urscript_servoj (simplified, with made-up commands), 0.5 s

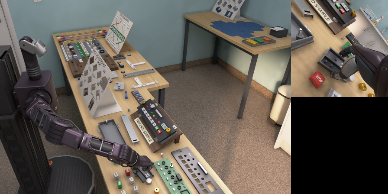R joints -60 118 28 68 150 -38 -55, 539 -432 774, 0 -1 -100, 90 45 0, 54, tips 13 7 105, 20 74 105, 5 74 105, -8 35 49, -17 32 45. Torso joints 482. Base. Camera 444 -1221 1707, 12 83 -55, 99 -14 0
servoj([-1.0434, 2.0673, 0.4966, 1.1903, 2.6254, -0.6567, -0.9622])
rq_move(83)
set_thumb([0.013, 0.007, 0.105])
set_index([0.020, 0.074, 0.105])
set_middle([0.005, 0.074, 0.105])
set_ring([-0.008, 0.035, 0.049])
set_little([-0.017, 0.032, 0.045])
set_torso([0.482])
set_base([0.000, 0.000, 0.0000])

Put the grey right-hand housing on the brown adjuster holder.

servoj([-0.9311, 2.0706, 0.4594, 1.2065, 2.5777, -0.7168, -0.8958])
rq_move(130)
set_thumb([0.015, 0.036, 0.100])
set_index([0.019, 0.060, 0.104])
set_middle([0.005, 0.059, 0.102])
set_ring([-0.008, 0.035, 0.048])
set_little([-0.017, 0.032, 0.046])
